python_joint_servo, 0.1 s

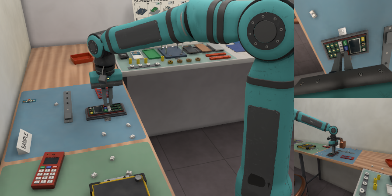R joints 30 2 109 0 69 34, 572 -297 854, 0 0 -100, 90 44 0, 8. Camera 267 543 1372, 16 -86 -49, -98 -18 0
arm.servo_j([0.528, 0.027, 1.908, 0.003, 1.209, 0.588])
arm.gripper.move(0.008)

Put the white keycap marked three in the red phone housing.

arm.servo_j([0.526, 0.025, 1.911, -0.004, 1.204, 0.593])
arm.gripper.move(0.023)
